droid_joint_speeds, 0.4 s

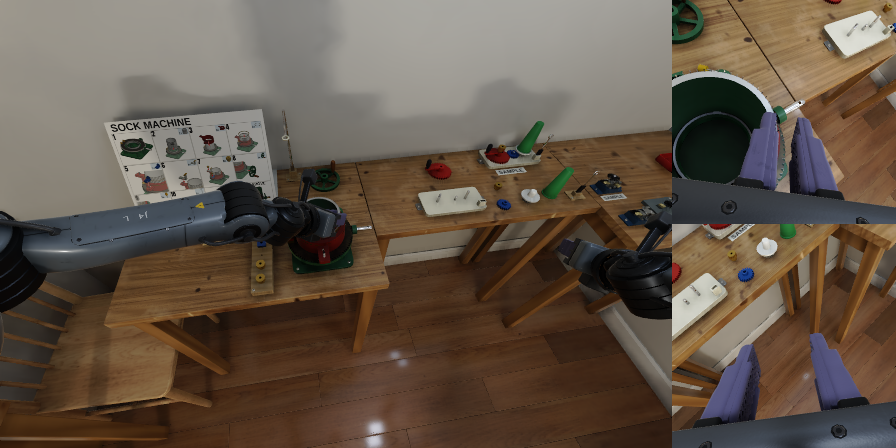R joints 103 72 -105 112 -60 -38 -38, 583 -443 228, 69 -28 -67, -37 -93 0, 45. L joints 96 33 -111 94 -27 -17 -57, 661 52 172, 62 -43 -66, -44 -88 16, 16. Torso joints 600. Base. Camera 234 8 715, 60 6 -80, 11 -99 0

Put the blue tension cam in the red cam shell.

[0.00, 0.00, 0.00, 0.00, 0.00, 0.00, 0.00, 0.52, 0.12, 0.15, 0.07, 0.21, -0.27, -0.20, 0.26, 0.77, 0.000, 0.000, 0.000, 0.000]
